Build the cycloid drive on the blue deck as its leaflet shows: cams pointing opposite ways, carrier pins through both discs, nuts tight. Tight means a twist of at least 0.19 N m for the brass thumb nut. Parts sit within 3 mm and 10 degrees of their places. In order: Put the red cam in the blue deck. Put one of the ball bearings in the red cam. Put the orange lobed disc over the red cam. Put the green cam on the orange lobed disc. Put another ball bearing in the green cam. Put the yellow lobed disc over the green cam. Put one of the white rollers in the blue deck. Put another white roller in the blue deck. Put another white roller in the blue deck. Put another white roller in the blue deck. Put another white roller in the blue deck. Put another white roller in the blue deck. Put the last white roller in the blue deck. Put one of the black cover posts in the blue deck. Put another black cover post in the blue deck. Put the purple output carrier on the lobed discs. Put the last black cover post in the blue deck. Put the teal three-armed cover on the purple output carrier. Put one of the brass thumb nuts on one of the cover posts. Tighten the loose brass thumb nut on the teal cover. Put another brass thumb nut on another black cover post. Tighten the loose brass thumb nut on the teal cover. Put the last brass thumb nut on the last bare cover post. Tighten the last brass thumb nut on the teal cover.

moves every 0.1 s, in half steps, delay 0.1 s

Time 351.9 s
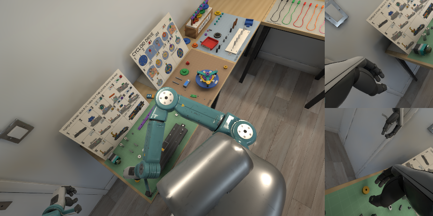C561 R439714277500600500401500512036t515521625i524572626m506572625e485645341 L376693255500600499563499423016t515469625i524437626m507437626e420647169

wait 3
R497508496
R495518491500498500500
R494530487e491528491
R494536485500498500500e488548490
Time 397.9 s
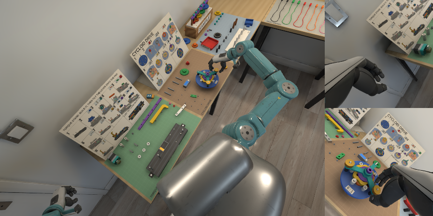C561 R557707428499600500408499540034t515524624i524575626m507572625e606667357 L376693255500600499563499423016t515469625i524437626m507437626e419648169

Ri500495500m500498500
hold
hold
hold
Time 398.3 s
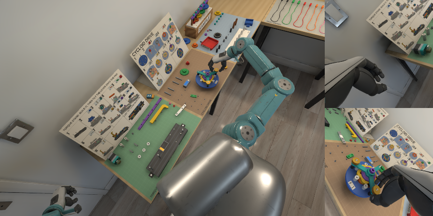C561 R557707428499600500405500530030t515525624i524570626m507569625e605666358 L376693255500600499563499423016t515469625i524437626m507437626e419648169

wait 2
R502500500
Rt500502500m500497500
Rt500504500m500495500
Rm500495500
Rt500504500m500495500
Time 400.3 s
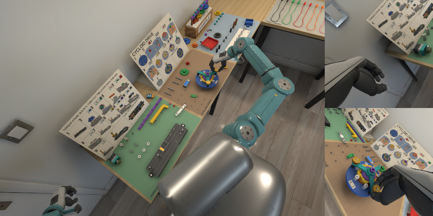C561 R557707428500600499405500530016t516531624i523563624m506561625e605666358 L376693255500600499563499423016t515469625i524437626m507437626e419648169

R498500500500522500500
R498500500500532500500e515512480
R498500500500538500500
R498500500500540500500t502526490i499491497m499487494
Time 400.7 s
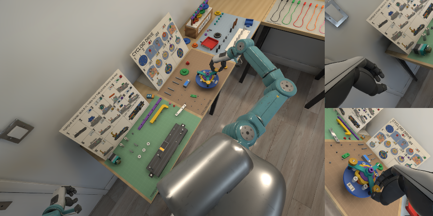C561 R557707428500600499411500546016t515531624i523563624m506561625e608668355 L376693255500600500563499423016t515469625i524437626m507437626e419648169

R498500500502540500500t503528489
R498500500502540500500t503529488i499490497m499486493
R498498500500540500500
R498498500500538500500
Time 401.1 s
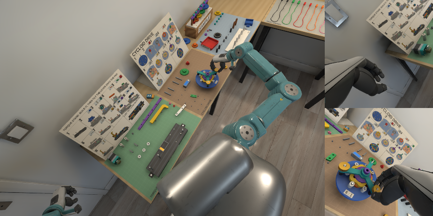C561 R557707428500600500428500570016t514531624i524562624m505561625e611667351 L376693255500600499563499423016t515469625i524437626m507437626e419648169

R498500502500538500500e507500493
R498500502500540502500
R498498502500540502500
R498498502500540500500
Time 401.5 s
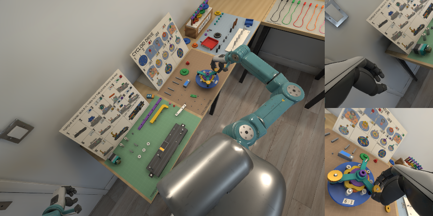C561 R557707428499600500451500587015t514531624i524562624m505561625e612667350 L376693254500600499563499423016t515469625i524437626m507437626e419648169

R498500502500540500500
R498500502502540500500e497502507
R500498502502540500500
R500498502500540500500
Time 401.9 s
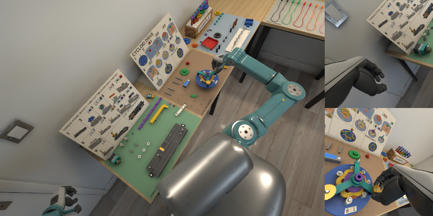C561 R557707428499600500477500597015t514531624i524562624m505561625e612666351 L376693254500600500563499423016t515469625i524437626m507437626e419647169

R498500502500540498500
R498500502500540498500t505529488i498490496
R500498502500540500500
R500498502500540500500
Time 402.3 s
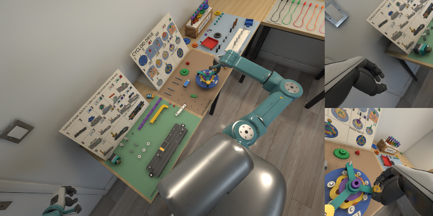C561 R557707428500600500506500600015t514531624i524562624m505561625e610664354 L376693255500600499563499423016t515469625i524437626m507437626e419647169

R500500502500540500500
R500500502500540500500
R501498504500540498500e476496528
R501498504500540498500
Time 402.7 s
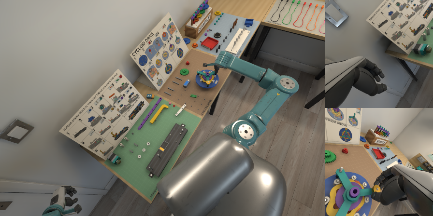C561 R557707428499600500534500594015t514531624i524562624m505561625e606663359 L376693255500600499563499423016t515469625i524437626m507437626e419648169

R500498502500540500500
R500498502500540500500
R501498504500540498500
R501500504500540498500
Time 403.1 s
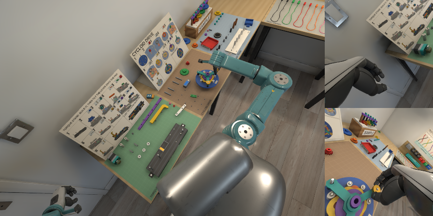C561 R557707428499600500559500581015t514531624i524562624m505561625e600661364 L376693255500600500563499423016t515469625i524437626m507437626e419648169

R500500502500540500500
R500498502500540500500
R500498502500540498500
R501498504500540498500
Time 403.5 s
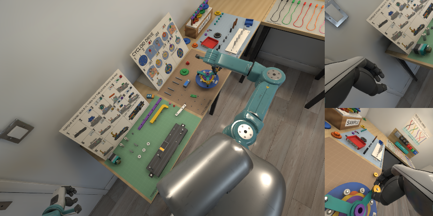C561 R557707428499600500579500561015t514531624i524562624m505561625e594659368 L376693255500600499563499423016t515469625i524437626m507437626e419648169

R502498502500540500500
R502498502500540500500
R502498502500540500500
R502498502500540498500
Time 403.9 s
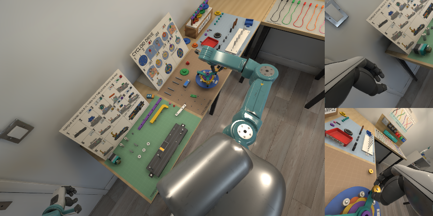C561 R557707428499600500593500537015t514531624i524562624m505561625e588658372 L376693255500600499563499423016t515469625i524437626m507437626e419648169

R502498502500540498500t506529487i498489496
R502500502500538500500
R502500502500534500500e475490512
R502498502500528498500e479488511
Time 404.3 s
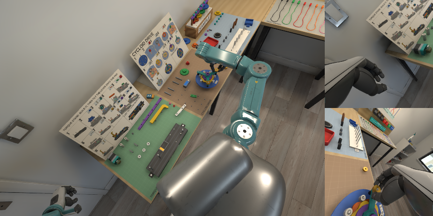C561 R557707428499600500599501510015t514532623i524562624m505562625e583657375 L376693255500600499563499423016t515469625i524437626m507437626e419647169

R502498502500520498500e485488508
R502498502500512500500
hold
hold
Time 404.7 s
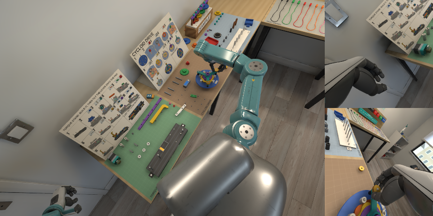C561 R557707428500600500600500498015t514532623i524562624m505562625e581655376 L376693255500600499563499423016t515469625i524437626m507437626e420647169

R502498502500512500500e490484503 Le498500500
R502498502500522500500
R504498501500520500500
Rt507529488
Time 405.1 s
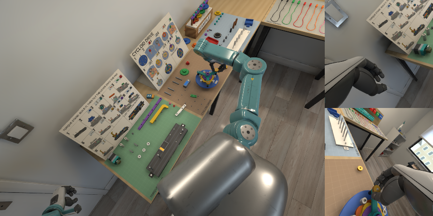C561 R557707428500600500599500489015t514532623i524562624m505562625e578653377 L376693255500600499563499423016t515469625i524437626m507437626e420647169

hold
hold
R502498502500512500500e491492505
R502498502500522500500
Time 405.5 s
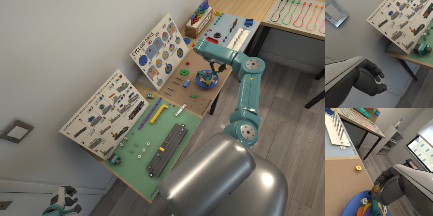C561 R557707428500600500599500486015t514531623i524562624m505562625e577652377 L376693255500600499563499423016t515469625i524437626m507437626e420647169

R502498502500518500500
hold
hold
R504498501500514500500e489492506
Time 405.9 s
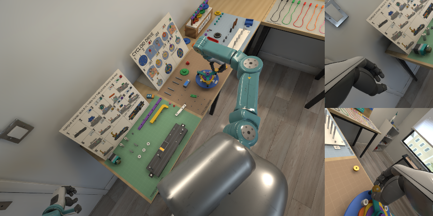C561 R557707428500600500597500477015t514532623i524562624m505562625e576652378 L376693255500600499563499423016t515469625i524437626m507437626e420647169

R504498501500524500500
R502498502500520498500
hold
R502498500500502500500i497488495
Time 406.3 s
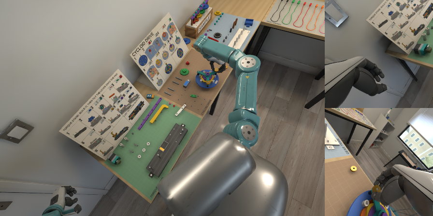C561 R557707428500600500594500466015t514532623i524562624m505562625e573651378 L376693255500600499563499423016t515469625i524437626m507437626e420647169

hold
hold
Rt504515495i499494498m500492497
Rt499500500i501500500m500499500
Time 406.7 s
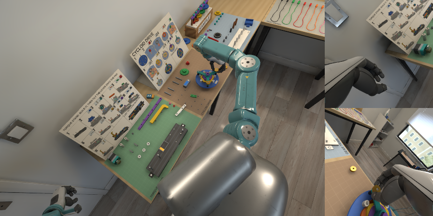C561 R557707428500600500594500466018t513529624i523563624m505562625e573651378 L376693255500600499563499423016t515469625i524437626m507437626e420647169

Rt500499500i501501500m500501500
Rt500499500i501502500m500502500
Rt501500499i500502500m500502499
Rt501499499i500503500m500503499
Rt501494500i500506501m500506500
Rt501494501i500505501m501506501
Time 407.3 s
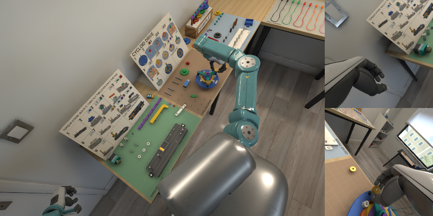C561 R557707428500600500594500466025t514527623i523567624m505566624e573651378 L376693255500600499563499423016t515469625i524437626m507437626e420647169

Rt501496501i500502501
Ri500501500
hold
Rt500501500
Ri500500501
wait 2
R500498500500490500500t500497500i500503500m500503500
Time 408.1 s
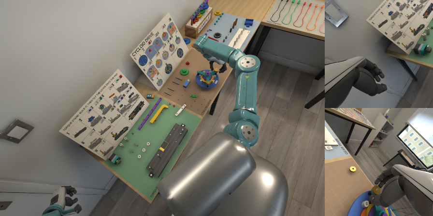C561 R557707428500600500594500466032t515523624i523570626m506570625e573651378 L376693255500600499563499423016t515469625i524437626m507437626e420647169

R500498500500478500500
R502498500500456500500
R502498500500434500500
R500500500500416500500
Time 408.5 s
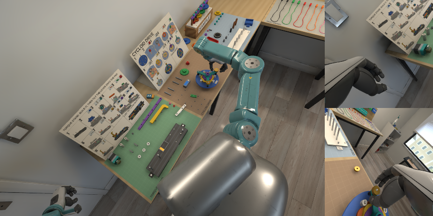C561 R557706428500600500600500496037t515521624i524573626m506573625e580653376 L376693255500600499563499423016t515469625i524437626m507437626e420647169

R500500500500406500500
R500500500500402500500
R500500500500400502500e574550451
R500500500500400502500
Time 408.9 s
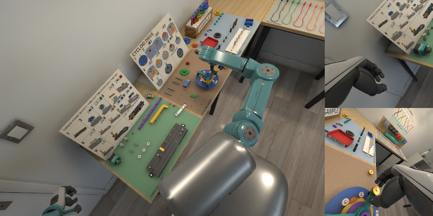C561 R557706428500600500584500554038t515520624i524573626m506573625e591658370 L376693255500600500563499423016t515469625i524437626m507437626e420647169

R500502500500402500500
R502502498500410500500
R502504498500422500500e542534452
R502502500500444500500
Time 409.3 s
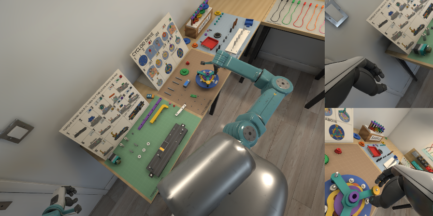C561 R557706428500600500525500597038t515520624i524573626m506573625e606669357 L376693255500600500563499423016t515469625i524437626m507437626e420647169

R500502502500464500500
R500502500500482500500
hold
hold
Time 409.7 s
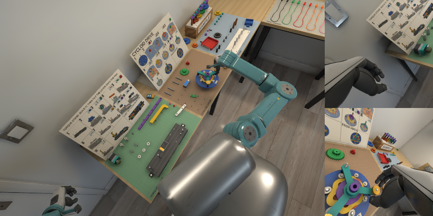C561 R557707428500600501508499600038t515520624i524573626m506573625e608670354 L376693255500600499563499423016t515469625i524437626m507437626e420647169

hold
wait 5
R498500500
hold
hold
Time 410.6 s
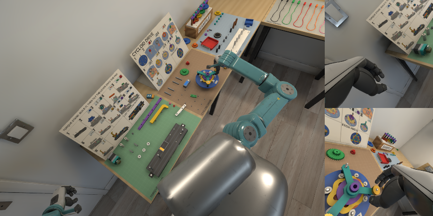C561 R557707428500600500509500600038t515520624i524573626m506573625e608670354 L376693255500600499563499423016t515469625i524437626m507437626e420647169

hold
R500500502498500500500
Rt500503500i500496500m500497500
R500500502t500506500i500494500m500495500
Ri500494500m500495500
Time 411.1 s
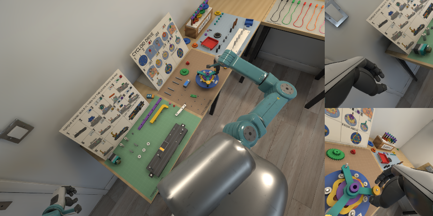C561 R557707429500600500509500600032t515523624i524570626m506571625e608670355 L376693255500600499563499423016t515469625i524437626m507437626e420647169

Rt500505500i500494500m500495500
Rt500504500i500494500m500495500
Rt500499500i500494500m500495500
Ri500494500m500495500
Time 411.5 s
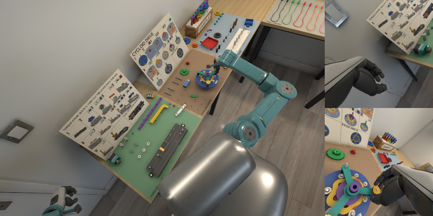C561 R557707429500600500509500600022t515526625i524563626m506564626e608670355 L376693255500600499563499423016t515469625i524437626m507437626e420647169

Ri500494500m500495500
Ri500499499m500495500
Rm500494500
Rt501512497i499492497m500495497
Rt502524493i498485496m500490494
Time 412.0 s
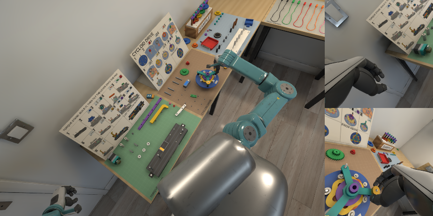C561 R557707429500600500509500600021t515525624i524561625m506560626e608670355 L376693255500600499563499423016t515469625i524437626m507437626e420647169

Rt504533488i497481494m499485492
Rt503528490i497484494m499487493
Rt503521493i497488495m499490495
Ri496488495
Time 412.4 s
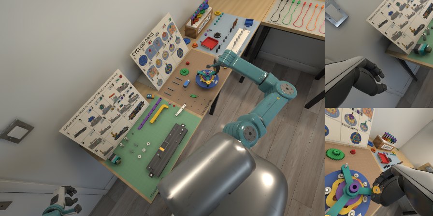C561 R557707429500600500509500600016t514528624i525558626m506559625e608670354 L376693255500600499563499423016t515469625i524437626m507437626e420647169

Rt504521493
hold
R500498500500504500500
R500498500500512500500
R498498500500522500500t504524492i496485494m500489495
R498498500500530500500t505527490i496484493m500488494
